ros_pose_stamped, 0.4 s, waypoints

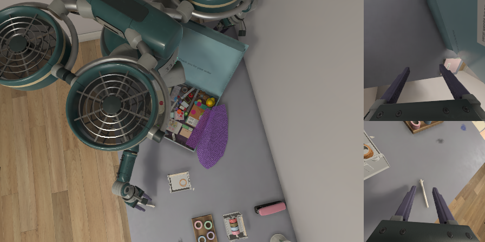R 333 -548 64, 51 -21 -84, 1 -97 25, 44. L 168 314 204, -37 -31 -88, -37 -82 44, 80. Camera 356 -269 1111, -10 15 -98, 84 54 0
right_pose: {position: {x: 0.3327, y: -0.5479, z: 0.0640}, orientation: {x: 0.957, y: 0.037, z: 0.261, w: 0.118}}
right_gripper: {position: 0.0435}
left_pose: {position: {x: 0.1675, y: 0.3145, z: 0.2040}, orientation: {x: 0.942, y: -0.225, z: -0.150, w: 0.198}}
left_gripper: {position: 0.0800}

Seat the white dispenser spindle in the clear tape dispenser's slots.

right_pose: {position: {x: 0.3257, y: -0.5630, z: 0.0603}, orientation: {x: 0.939, y: -0.175, z: 0.290, w: 0.062}}
